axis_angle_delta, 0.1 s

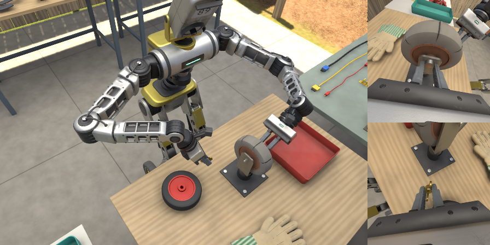R 444 -178 92, 35 45 -82, 93 -29 24, 17. L 545 -9 149, 2 -82 -57, -100 -3 0, 23. Base. Camera 777 -563 918, -50 40 -77, 59 81 3

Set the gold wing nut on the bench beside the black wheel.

right position: -2.0 -0.1 -1.6; rotation: -0.46 0.63 -0.62 15.2; gripper: 0.0
left position: 0.0 0.0 0.0; rotation: -0.30 -0.91 -0.27 0.3; gripper: 0.0
base: 0.0 0.0 0.0
